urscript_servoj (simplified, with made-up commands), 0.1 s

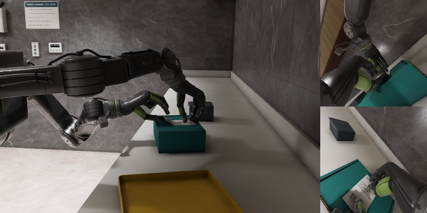R joints 95 11 -89 62 74 -59 37, 650 24 82, 2 8 -100, 94 35 5, 9, tips 16 33 124, 21 58 125, 4 57 125, -12 58 122, -28 60 109. L joints 35 10 -53 112 -46 -69 51, 564 21 97, 86 11 -49, -51 10 -86, 12, tips 17 -31 124, 24 -59 125, 6 -58 125, -10 -43 56, -22 -41 51. Torso joints 288. Base. Camera 472 -983 319, 8 98 -19, 100 -8 1
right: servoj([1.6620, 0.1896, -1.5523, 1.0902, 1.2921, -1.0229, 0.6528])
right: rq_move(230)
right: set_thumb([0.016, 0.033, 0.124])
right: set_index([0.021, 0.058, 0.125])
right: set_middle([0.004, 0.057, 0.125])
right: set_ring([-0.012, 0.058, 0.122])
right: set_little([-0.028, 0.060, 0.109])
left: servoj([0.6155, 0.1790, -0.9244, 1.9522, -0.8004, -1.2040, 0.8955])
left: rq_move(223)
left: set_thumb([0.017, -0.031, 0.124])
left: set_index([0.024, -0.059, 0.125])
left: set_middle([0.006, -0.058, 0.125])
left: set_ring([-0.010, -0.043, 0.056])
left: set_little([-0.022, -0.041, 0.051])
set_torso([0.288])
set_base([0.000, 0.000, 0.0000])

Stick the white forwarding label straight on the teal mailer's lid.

right: servoj([1.6538, 0.1914, -1.5573, 1.0883, 1.2866, -1.0159, 0.6518])
right: rq_move(246)
right: set_thumb([0.015, 0.039, 0.122])
right: set_index([0.021, 0.055, 0.124])
right: set_middle([0.004, 0.056, 0.125])
right: set_little([-0.028, 0.061, 0.109])
left: servoj([0.5988, 0.1799, -0.9471, 2.0383, -0.8087, -1.2686, 0.8522])
left: rq_move(240)
left: set_thumb([0.016, -0.038, 0.122])
left: set_index([0.023, -0.059, 0.125])
left: set_ring([-0.010, -0.043, 0.055])
left: set_little([-0.021, -0.041, 0.051])
set_torso([0.286])
set_base([0.000, 0.000, -0.0002])
